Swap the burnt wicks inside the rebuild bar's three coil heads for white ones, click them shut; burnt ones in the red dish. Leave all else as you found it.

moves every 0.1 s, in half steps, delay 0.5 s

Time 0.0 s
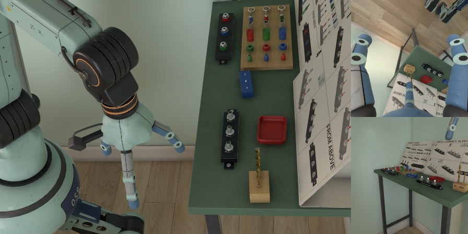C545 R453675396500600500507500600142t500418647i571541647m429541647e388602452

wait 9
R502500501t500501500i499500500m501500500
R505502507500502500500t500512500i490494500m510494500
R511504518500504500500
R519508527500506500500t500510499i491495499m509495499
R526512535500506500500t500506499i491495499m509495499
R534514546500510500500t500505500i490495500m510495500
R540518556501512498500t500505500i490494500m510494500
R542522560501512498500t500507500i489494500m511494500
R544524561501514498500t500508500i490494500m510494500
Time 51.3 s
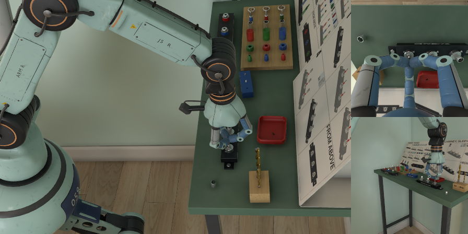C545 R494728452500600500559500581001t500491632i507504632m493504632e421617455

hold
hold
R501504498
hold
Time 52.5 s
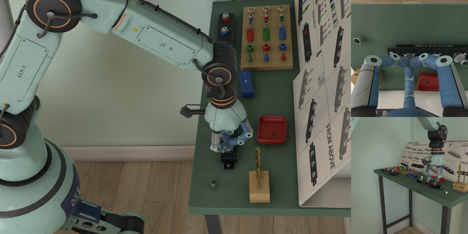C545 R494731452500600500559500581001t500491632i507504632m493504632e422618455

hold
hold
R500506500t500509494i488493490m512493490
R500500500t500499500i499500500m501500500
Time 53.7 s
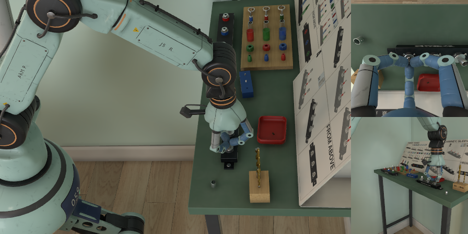C545 R494731452500600500559500581007t500488632i509505632m490505632e422618455

R477476451
R467488431
R463500422
R465514423
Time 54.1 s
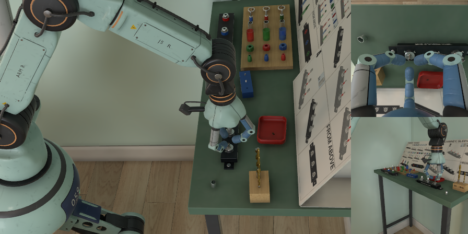C545 R493728452500600500559500581019t500483633i515509632m485509632e421617455

R473532441
R482546462
R494544483
R498536495
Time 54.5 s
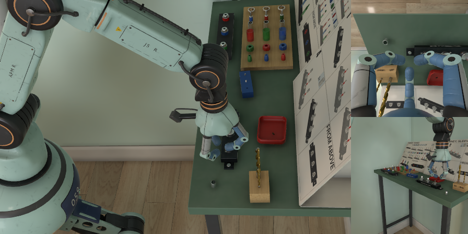C545 R488723440500600501559499581019t500483633i515509632m485509632e416614452

R500520500
hold
hold
hold
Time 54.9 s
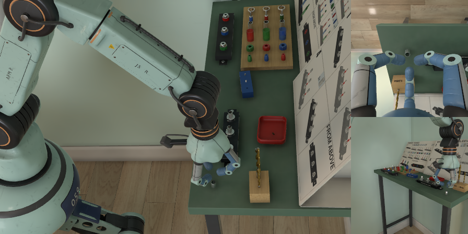C545 R483731429500600501559499581019t500483633i515509632m485509632e416614448

R500514500
R498526499
R498524499
R500516500
hold
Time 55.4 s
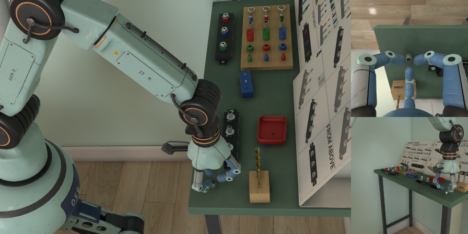C545 R483734429500600501559499581019t500483633i515509632m485509632e418616447

hold
R501500498t500506500i496497500m504497500
hold
Rt500505500m504497500
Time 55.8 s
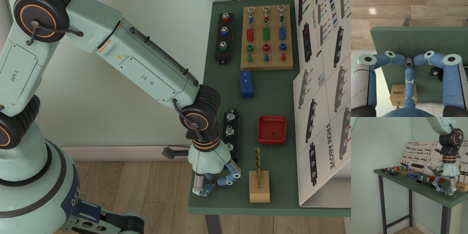C545 R482738429500600501559500581019t500483633i515509632m485509632e420617446

Rt500505500i496498500m504498500
Rt500502498i496498498m504498497
Rt500508493i487493490m513493490
Rt500514488i480489481m520489481
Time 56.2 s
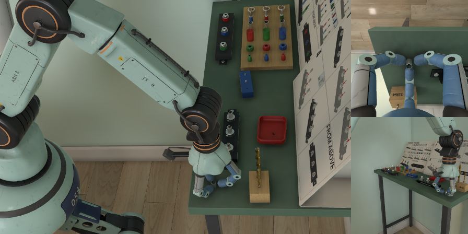C545 R483739429500600501559499581017t500484633i515509632m486508633e421618446

Rt500515487i479488479m521488479
Rt500515488
hold
Rm522489480
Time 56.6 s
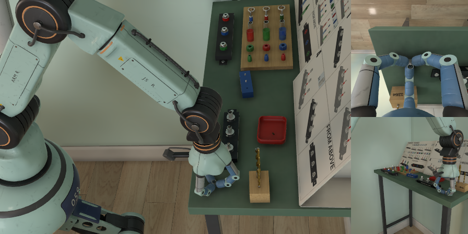C545 R483739429500600501559499581008t500489633i512507633m489506633e421618446

Ri480487480
hold
hold
R500492500
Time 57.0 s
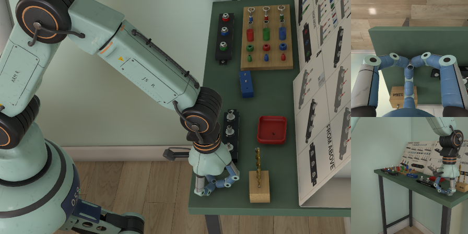C545 R483739429500600501559499581006t500490631i510506632m489505632e421618446

R499482502
R499466502m523490479
R501452503
R505444512
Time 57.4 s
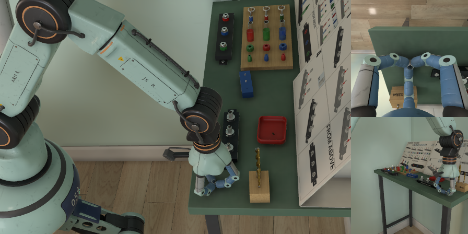C545 R483739429500600501559499581006t500490631i510507632m489504632e421618446

R512446527
R523460549
R533474569
R537492578
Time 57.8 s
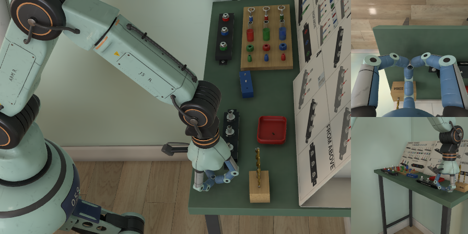C545 R483734429500600501559499581006t500490631i510507632m489504632e419616447

R537504578
R528512557
R518516538
R508512518i481486480m524491479
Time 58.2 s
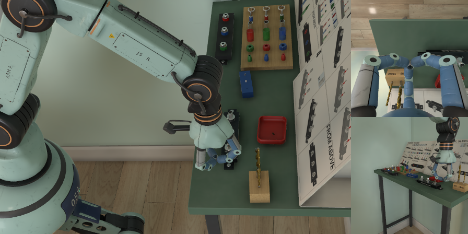C545 R486724437500600500559500581006t500490631i510507632m489504632e415613450

hold
hold
R500500500
R500502500
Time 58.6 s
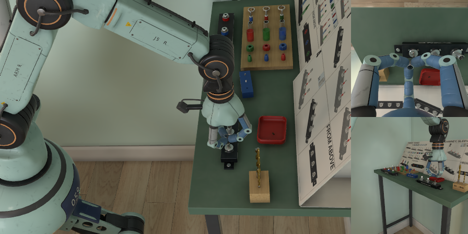C545 R493725451500600500559500581006t500490631i510507632m489504632e419615454

R498512499
R497524496
R499526497
R500522500
R499516502
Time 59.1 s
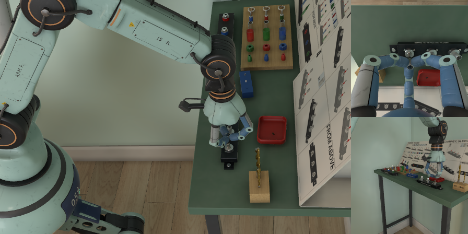C545 R494726452500600500559500581006t500490631i510506632m489505632e420616455

R499514502
R500514500
R500516500
R500520500
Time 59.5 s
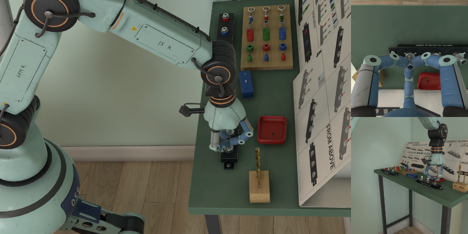C545 R493730452500600501559500581006t500490631i510506632m489505632e422617455

R500528500t500514489i480486479m524492479
R500528500t500515488i479488481m522489480
hold
hold
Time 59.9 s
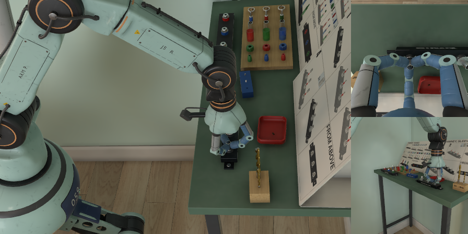C545 R493733452500600501559500581006t500490631i510506632m490505632e423618455

R500512500t500508495i489493492m512494492
R502502501t500500501i500499500m501500500
R502500501t500498500i502501500m499501500
Rt500496500i503502500m497502500
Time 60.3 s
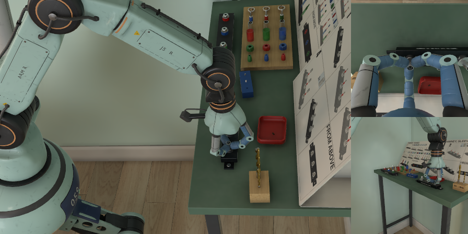C545 R493734452501600501559499581007t500490630i511507630m489505630e424619455

R500500500m498502500
R500498500
R500492500t500498501i501500501m499501501
R500484500t500497501i501500501m499502501
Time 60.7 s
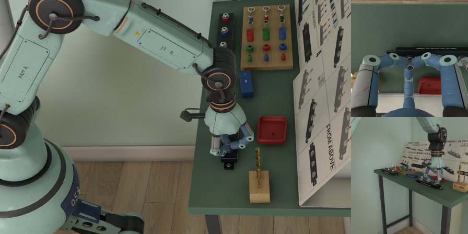C545 R493733452500600501559499581007t500490631i510507630m489504631e423619455

R500476500t500497501i502500501m499502501
R499468502t500498501i501500501m499502501
R501466510i501501501m499501501
R502470524
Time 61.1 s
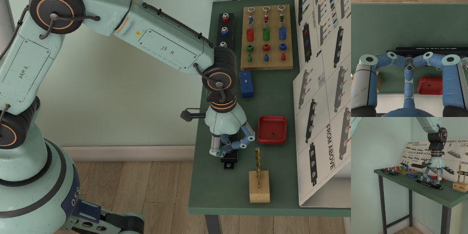C545 R493733452500600501559500581014t500486631i513508630m487506631e423619455

R507484545
R509498558
R507514552
R504522534
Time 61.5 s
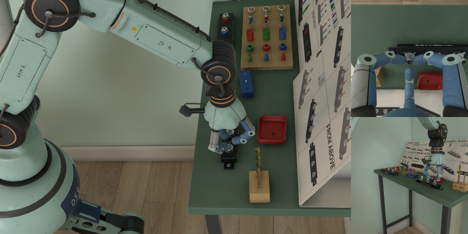C545 R493729452500600500559499581018t500483632i514508632m486508632e421617455

R502516517
hold
R500502500
hold
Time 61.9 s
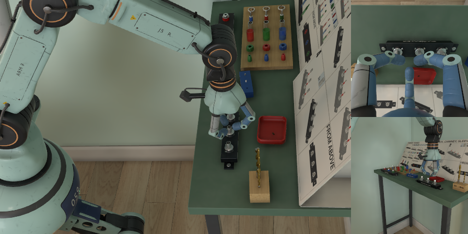C545 R495725461500600500559500581019t500483632i515509632m485509632e420616458

hold
hold
R501514498
R499526497
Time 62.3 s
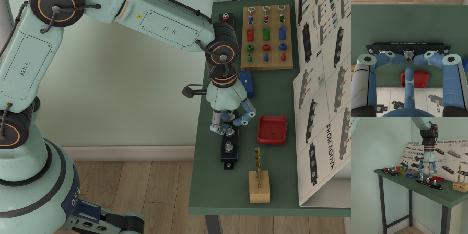C545 R495728465500600500559500581019t500483632i515509632m485509632e422618459

R499526497
R500518500
hold
hold
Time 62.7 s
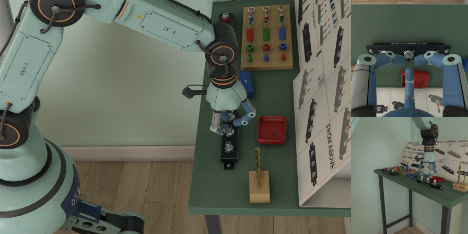C545 R495728465500600500559500581019t500483632i515509632m485509632e422618459

Rt500505500i496497500m504497500
hold
Rt500505500m504497500
Rt500504500i496498500m504498500
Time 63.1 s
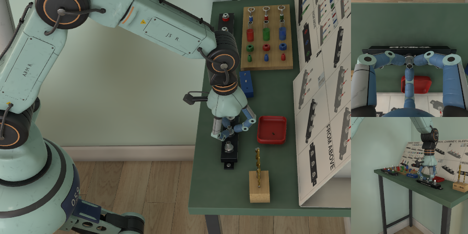C545 R495733465500600500559500581019t500483632i515509632m485509632e424619459

Rt500499500i500500501m504498500
Rt500503498i496497497m504498497
Rt500510493i487492489m513493489
Rt500514490i483490485m516491485
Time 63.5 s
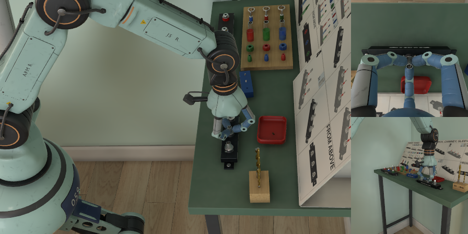C545 R495733465500600500559500581011t500487633i512507632m488506633e424619459

Rt500512491i485491487
Rm515491487
Rt500512491i484490487
Ri484490486m515491486
hold
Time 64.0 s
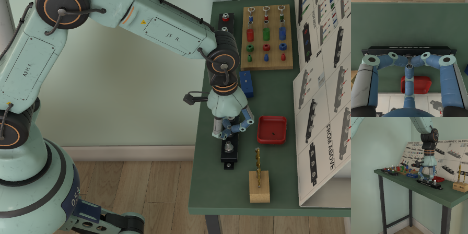C545 R495733465500600500559500581007t500488632i510506632m491505632e425619459

Rt500513490i483490485m516490485
R500496500m517490485
R500492500t500514489i482489484m517490484
R500488500t500515488i481488482m518489482
R498484499t500516487i479487480m520488480
R500478500i479487479
R499470502
R495468513
R492472527
R487480548
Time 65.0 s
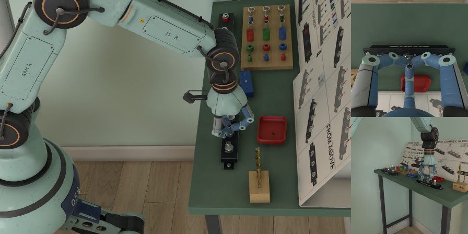C545 R495731465500600500559500581006t500489632i510506632m491505632e424619459

R483488568
R478496581
R477500586
R479508582
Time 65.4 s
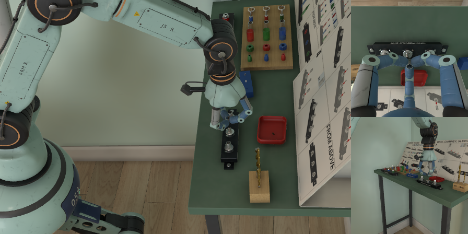C545 R495725467500600500559499581006t500489632i510506632m491505632e421617460

R480518576
R485532556
R488544537
R495544518
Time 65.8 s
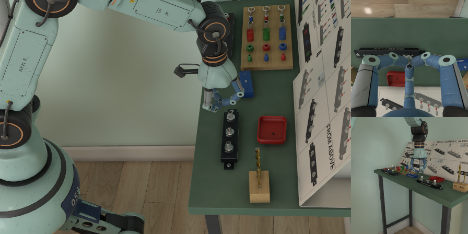C545 R490723482500600500559500581006t500489632i510506632m491505632e418615464

R499538506
R500522500
hold
hold
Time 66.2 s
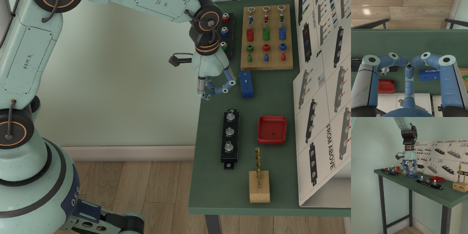C545 R487728496500600500559500581006t500489632i510506632m491505632e419616469

R500500500
R500504500
R500518500
R500530500
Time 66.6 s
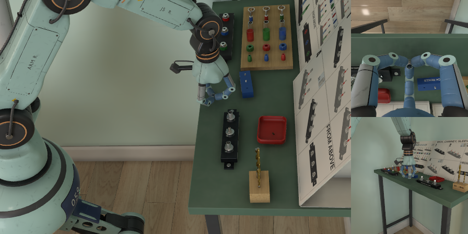C545 R486735497500600500559500581006t500489632i510506632m491505632e422619471

R503526499
R503516499
R500506500
hold
hold
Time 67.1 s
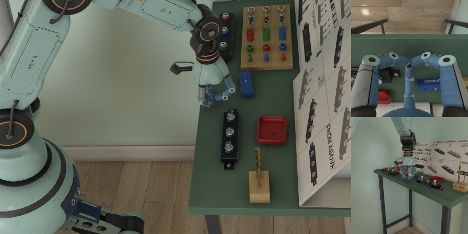C545 R486736497500600500559500581006t500489632i510506632m491505632e423619472

Rt500513490i484489485m516490486
Rt500505497i494496496m506496496
R500502500t500499500i501500500m499500500
Rt500497500i503502500m497502500
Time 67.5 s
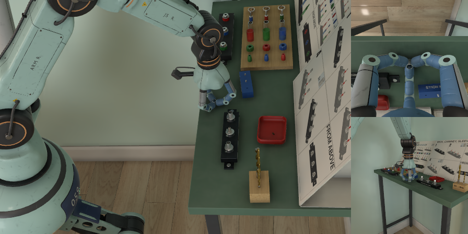C545 R486740497500600500559500581006t500489632i510506632m491505632e425621472

Rt500495500i504502500m496503500
Rm497502500
Rm497502500
hold
hold
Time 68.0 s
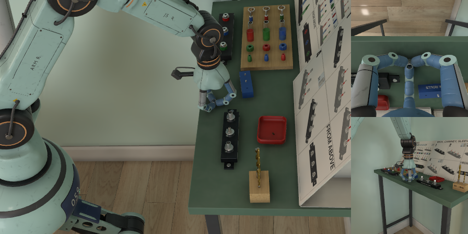C545 R486740497500600500559500581009t500487632i511507632m490505632e425621472

hold
Rm499500501
hold
R500498500
R500490500
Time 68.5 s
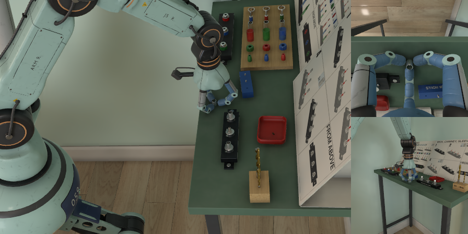C545 R486740497500600500559500581017t500483632i514508632m486508632e425621472

R500480500i501500501
R500464500
R499450497
R502444488
R506446473
R513460452
R520474431
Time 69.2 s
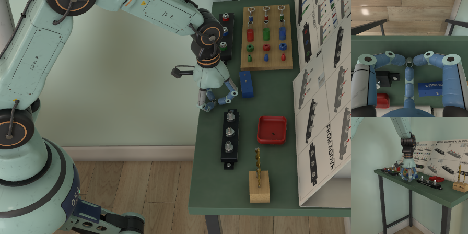C545 R487738497500600500559500581018t500483632i515508632m485508633e424620472

R522488419
R522498416
R522504419
R521510425
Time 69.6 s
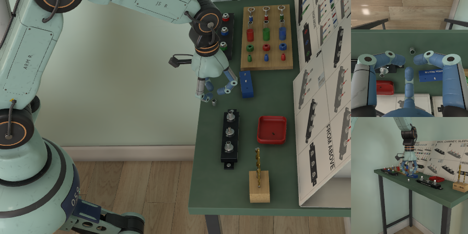C545 R487726494500600500559499581019t500483632i515508633m485508633e419616469

R516520443
R509528464
R504532484
R500532496
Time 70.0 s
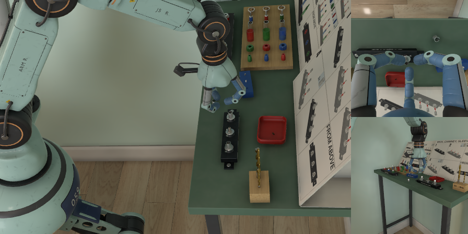C545 R492723478500600501559499581019t500483632i515508633m485508633e418615463

R500526500
R500516500
R500508500
hold
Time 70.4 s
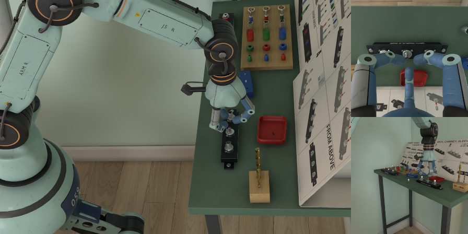C545 R495727466500600501559499581019t500483632i515508633m485508633e422617459

hold
Rt500505501i495498500m505498500
hold
Rt500505500i495497500m505498500
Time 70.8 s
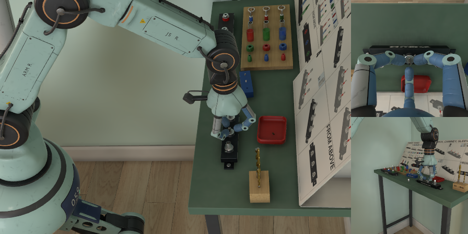C545 R495732465500600501559500581019t500483632i515508633m485508633e424619459

Rt500505500i495497500m505497500
Rt500505500i495497500m504497500
Rt500502500i499499500m505497500
Rt500503497i495497495m504497496
Rt500510492i486492487m513493488
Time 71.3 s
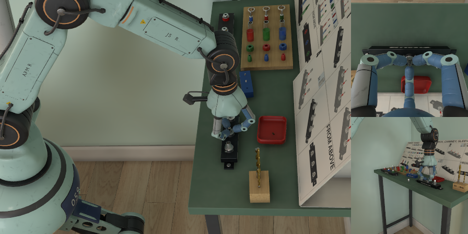C545 R495733465500600500559500581012t500487633i512507633m488507633e424619459

Rt500513489i482489483m516491483
Ri483490485m515491486
Rt500512491
hold
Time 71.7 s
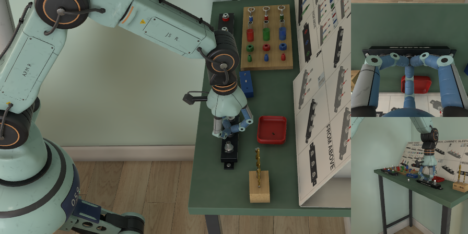C545 R495733465500600500559500581004t500490634i509505634m492505634e424619459

hold
R500496500
R500490500
R500488500
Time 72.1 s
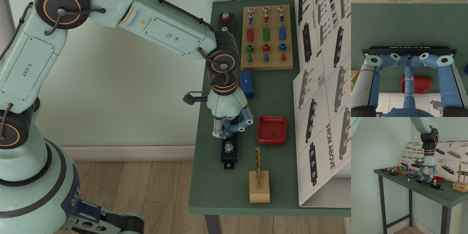C545 R495733465500600500559500581001t500491632i508505632m493504632e424619459

R500488500
R500480500
R498472499i485489486m516493486
R495470488
R490474474
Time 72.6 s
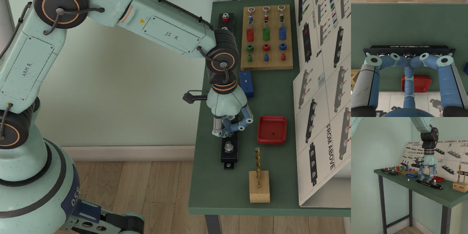C545 R495731465500600500559500581001t500491632i508505632m493504632e424619459

R481482453
R474488435
R470494422
R468500418
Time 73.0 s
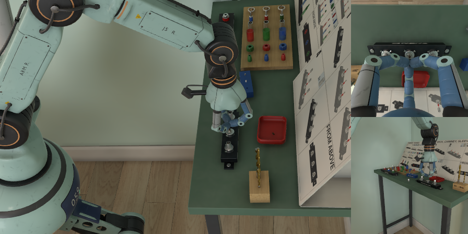C545 R495727465500600500559499581001t500491632i507505632m492503632e422617459

R469508421
R472518427t500513490i485487485m518493485
R479534447i486488486m517494486
R487548465
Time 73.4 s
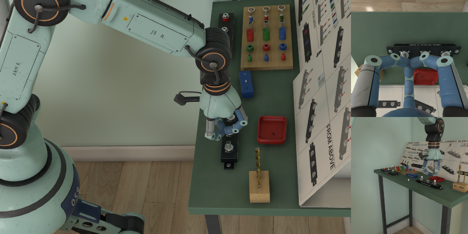C545 R491723453500600501559499581001t500491632i507505632m492503632e417614456

R494550483
R498542495
R500526500
hold
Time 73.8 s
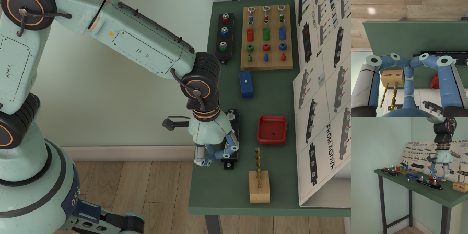C545 R484726437500600501559499581001t500491632i507505632m493503632e414612451

hold
hold
R500512500
R500524500
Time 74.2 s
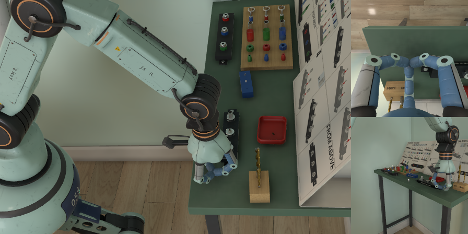C545 R483735434500600501559499581001t500491632i507505632m493504632e418615448

R500522500
R500512500
hold
R500502500
Ri486487486
